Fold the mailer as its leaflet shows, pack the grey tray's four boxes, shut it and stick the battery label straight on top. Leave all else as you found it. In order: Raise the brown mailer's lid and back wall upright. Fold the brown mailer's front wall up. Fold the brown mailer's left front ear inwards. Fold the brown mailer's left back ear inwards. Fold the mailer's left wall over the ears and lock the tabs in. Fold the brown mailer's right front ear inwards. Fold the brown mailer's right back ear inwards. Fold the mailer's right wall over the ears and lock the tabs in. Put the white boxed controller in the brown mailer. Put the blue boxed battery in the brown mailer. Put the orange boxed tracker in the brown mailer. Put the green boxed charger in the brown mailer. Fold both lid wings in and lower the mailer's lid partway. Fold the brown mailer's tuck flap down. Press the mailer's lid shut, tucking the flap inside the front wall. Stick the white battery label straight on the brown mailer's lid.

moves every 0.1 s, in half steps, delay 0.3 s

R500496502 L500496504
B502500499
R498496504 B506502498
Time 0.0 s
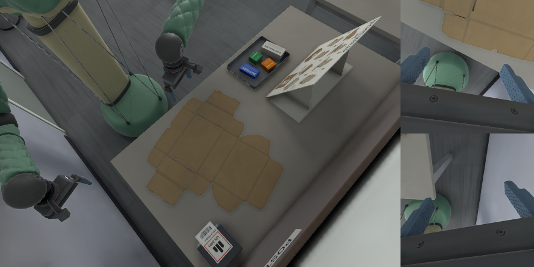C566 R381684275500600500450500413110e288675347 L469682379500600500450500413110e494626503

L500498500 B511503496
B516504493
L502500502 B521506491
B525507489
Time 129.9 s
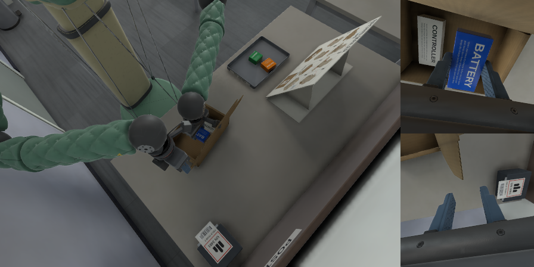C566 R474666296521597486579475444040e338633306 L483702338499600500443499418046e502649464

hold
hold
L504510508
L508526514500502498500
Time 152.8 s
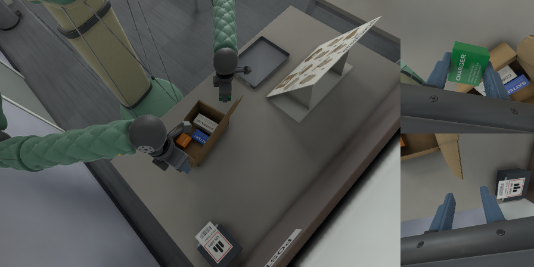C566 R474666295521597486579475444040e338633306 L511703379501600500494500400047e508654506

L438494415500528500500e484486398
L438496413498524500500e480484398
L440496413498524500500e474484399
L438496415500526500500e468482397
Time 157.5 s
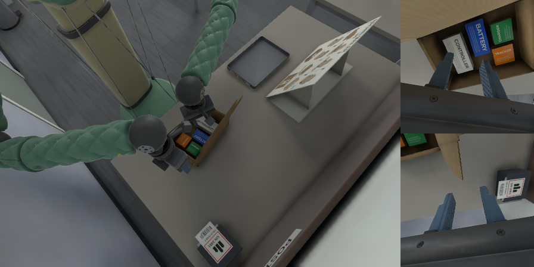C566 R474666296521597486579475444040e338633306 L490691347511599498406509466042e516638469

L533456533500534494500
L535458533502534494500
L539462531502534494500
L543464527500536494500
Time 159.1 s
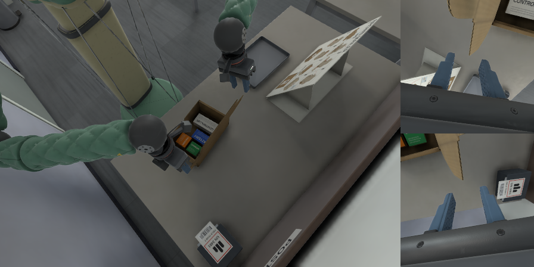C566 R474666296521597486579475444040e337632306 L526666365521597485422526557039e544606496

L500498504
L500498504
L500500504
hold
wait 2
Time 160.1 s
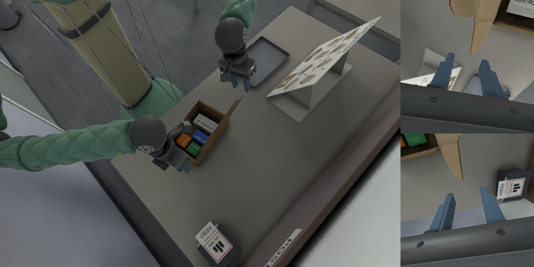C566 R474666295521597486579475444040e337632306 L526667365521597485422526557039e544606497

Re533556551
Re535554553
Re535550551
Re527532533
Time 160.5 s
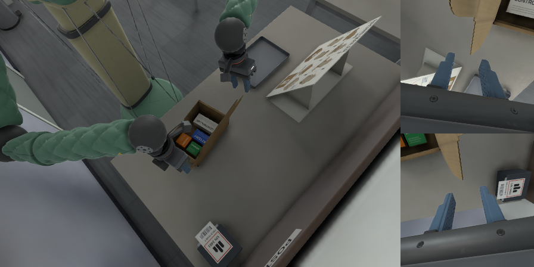C566 R474666296521597486579475444040e340642314 L526667366521597485422526557039e544606497

hold
hold
R498498502
L498496502e492514494
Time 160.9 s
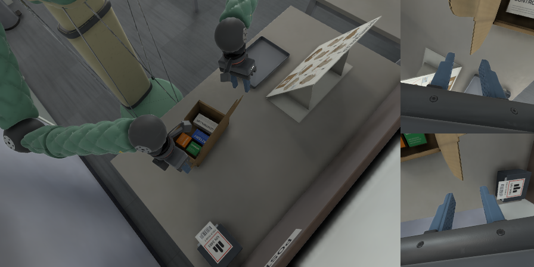C566 R474666296521597486579475444040e344652324 L526667366521597485422526557039e544606497

Le480540498
Le470560499
Le466566499
Le464564497
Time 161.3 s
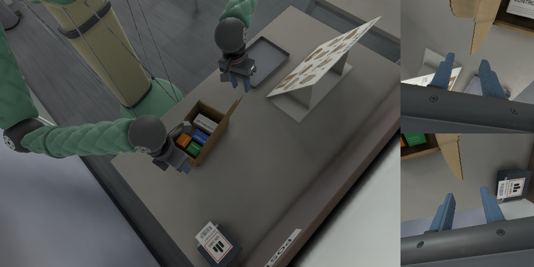C566 R474666295521597486579475444040e344652324 L526667365521597485422526557039e544607497

Le460562495
Le458560493
Le458560491
Le456560489
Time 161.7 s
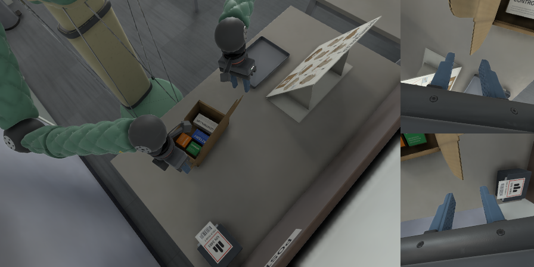C566 R474666296521597486579475444040e344652324 L526667365521597485422526557039e537620498

Le454556487
Le450554485
L500498504e452552485
Le466534485
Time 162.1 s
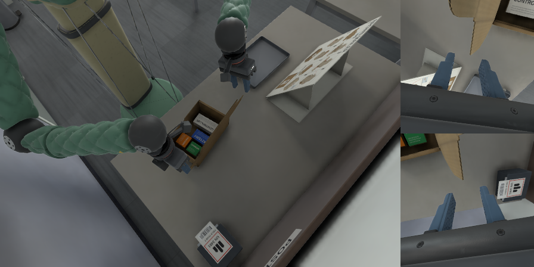C566 R474666296521597486579475444040e344652324 L526667365520597485422526557039e528634498

hold
hold
hold
hold
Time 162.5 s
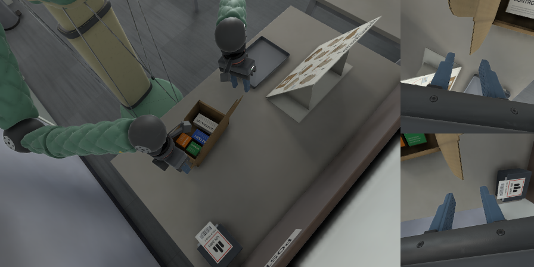C566 R474666296521597486579475444040e344652324 L526667366521597485422526557039e518644497

R502506506504500506500 L500508502504502506500
R504518510508502510500 L498518502508502512500
R510532512512502516500 L500530502512502516500
R512540514514502520500 L500540502516502520500
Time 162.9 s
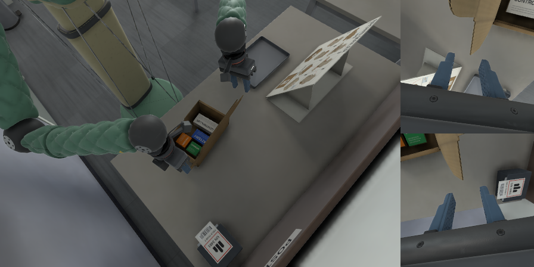C566 R474667296520597486579475444040e344652324 L526667366520597485422525557039e518644497

R510546512512502518500 L502548500514500518500
R506550510510502514500 L500550500510500514500
R502544506 L498544502
R498534504500500502460 L496534504502500502461
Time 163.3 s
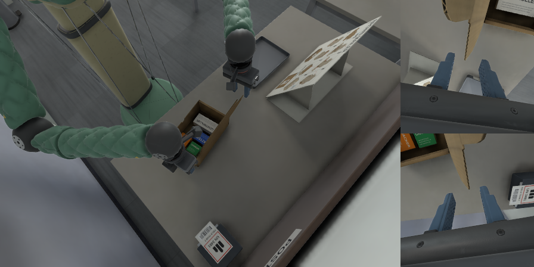C566 R476675298508600495580491441040e351653325 L526675365507600495421509560039e517645493

R488518510500504500500e504512512 L490518512500496500500
R480500516500508500500e498512514 L482500518498492498500
R476496521500510500500 L476496521500490500500
R478496521500512500500 L476498519500488500500
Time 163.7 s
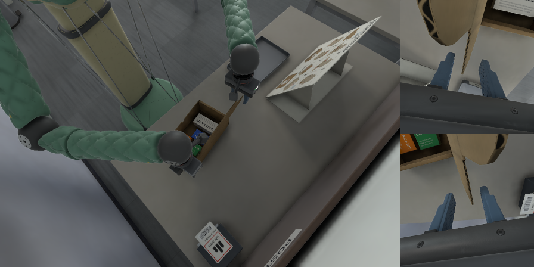C566 R477685299502600498580497440040e354654326 L525685365502600498420503560036e515647491

R486498512 L486498512
R496496506
L500498502
hold
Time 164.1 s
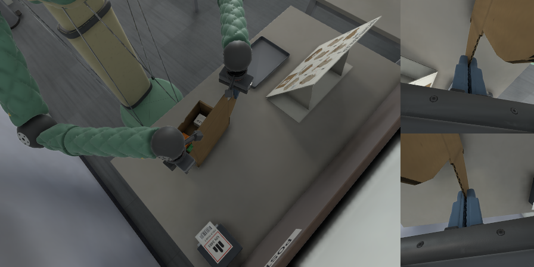C566 R472685302503600498575497434002e350657329 L521685369503600498416503554002e512649495

R500496504498504498500 L498498504500496500500
R492498510498516496500 L490498508498484498500
R486498516498528494500 L482498512494472496500
R484498520498534494500 L478500513494466496500
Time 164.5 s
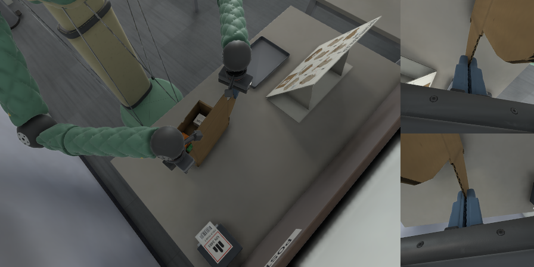C566 R472685302502600498575497434002e350657330 L521685369502600498415503553002e512650495

R484500520498536494500 L478500511494464498500
R485500522498536494500 L478502511494464498500
R488500520498534492500 L478502509494466498500
R489502522498536492500e501528544 L478502507492464498500
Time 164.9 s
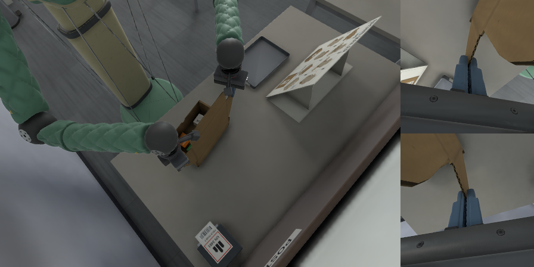C566 R469685305506600496559493420002e346660334 L517685371506600496406507534002e508653497

R489500522500536492500e505528546 L478502507492464498500
R489502522500534492500e503526544 L476502505492464498500
R491502522500534492500 L478502503492466498500
R491502524500536492500 L478504503492466498500
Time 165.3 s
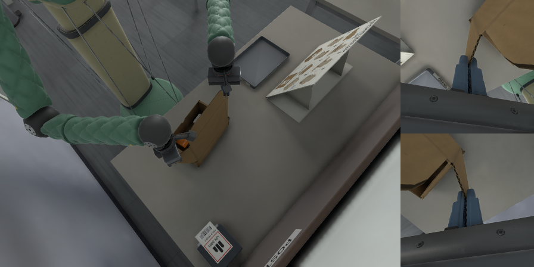C566 R466686309510599493535489407002e343666343 L513686372510599493401510507002e502659499

R493502524500534492500 L478504503492466500500
R495502522500534492500 L478504501490466500500
R495502522502534490500 L478504499490464500500
R497502522502534490500 L478504499490466500500
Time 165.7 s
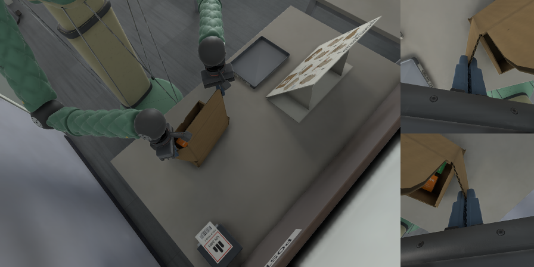C566 R464687313514598490509488401002e342671353 L508687373514599490403512481002e493665500

R499502522502534490500 L478504499490466500500
R499502524502534490500 L480504498490466500500
R499502522502534490500 L480504496488466502500
R501502522502534490500 L482504496488466502500
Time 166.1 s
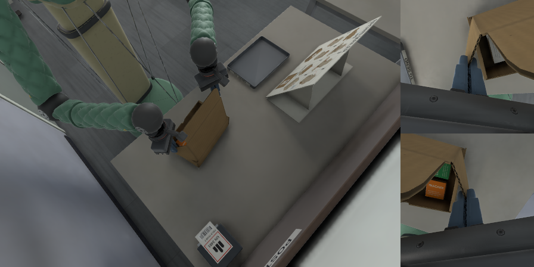C566 R464688317518598487483490402002e342676364 L503688372518598487411510455002e484670500

R504502520502534488500 L482504494488466502500
R504502520504534488500 L484504494488466502500
R504502520504532488500 L484504494488466502500
R506500518504532490500 L484502492488468502500
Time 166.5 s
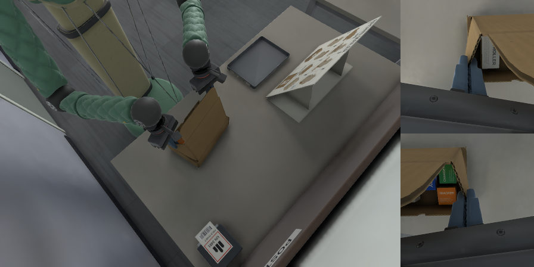C566 R464689322522596484458495410002e343680376 L499689371522596484426505433002e474675499

R504502518502532488500 L484504494486470502500
R496510518494520482500 L484512502482480492500
R488520516485506476500 L482522512480492480500
R482524516481500474500 L482526516481500476500
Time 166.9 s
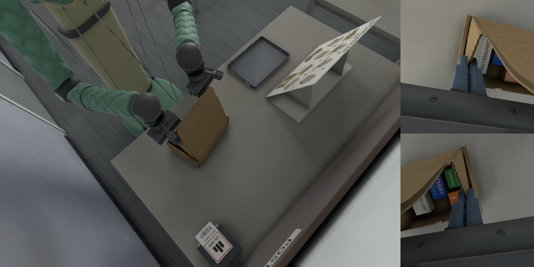C566 R465690325525595482437502423002e346684389 L496690369526595482445498416002e463679497

R482526516481500474500 L484528516481500476500
R486526512481502474500 L486528514479500476500
R488528510481502474500 L488532512479500474500
R490530508481500474500 L490532510479500474500e485502552
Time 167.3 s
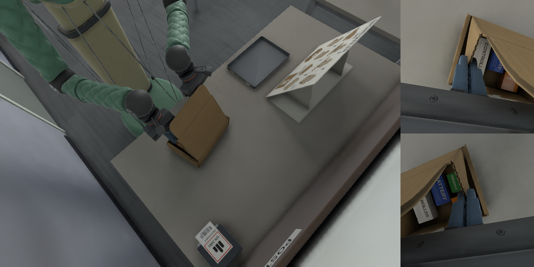C566 R462695328541586470433506426002e336685401 L493695370541586471450494414002e456681505

R490532508481500474500 L490534510481500474500
R490532508481502474500 L492534510481502474500
R492528508483502476500 L492532508481502476500
R496516506488500486500 L494520506486500486500
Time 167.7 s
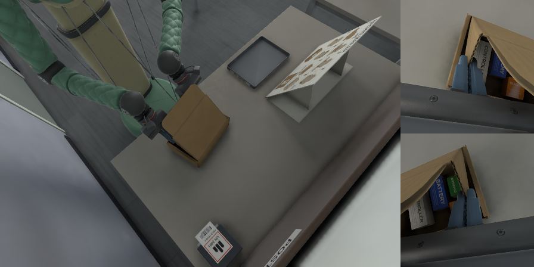C566 R460702330557571459435508424002e321683412 L490702372557571459449492415002e451682517

hold
R500498500500500500500
L500500502500502500500
hold
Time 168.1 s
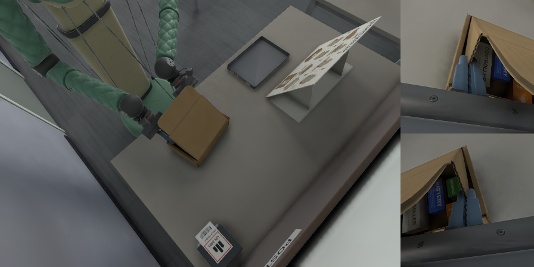C566 R458707331566557452436510424002e313681421 L489707373566557452447490416002e446683525

L500496502500500500500
hold
hold
hold
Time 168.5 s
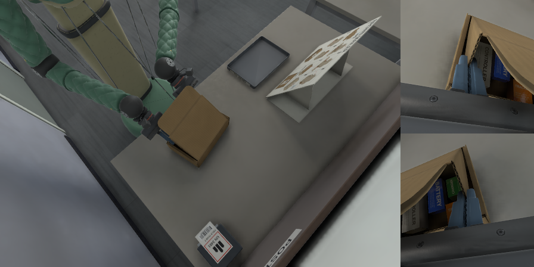C566 R458707331566557452437510423002e313681420 L489707373566557452447491416002e446683525

L498498502498500500522
hold
hold
hold
hold
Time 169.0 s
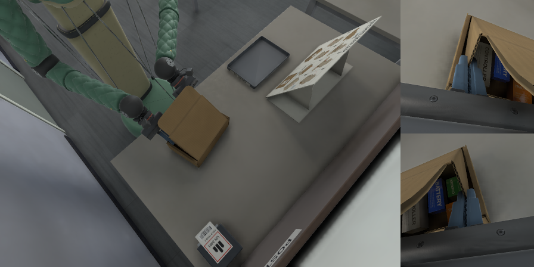C566 R458707331566558452436510423002e313681420 L489707373566558452447491415010e446683524

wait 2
L490488512
L478478521498502502506
L475476529494502512500
L483480532489502524500
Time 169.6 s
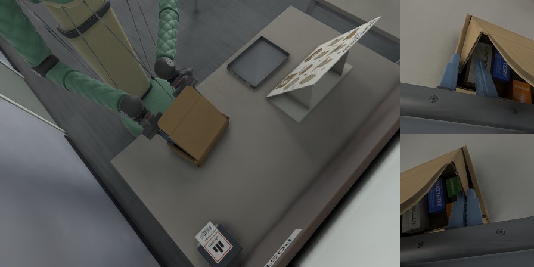C566 R458707331566558453436510424002e313681420 L488707373566558452447490416024e446683525

L491486530487504530500e517490540
L501492526487504534500
L505494522485504536500
L505496522485504534500
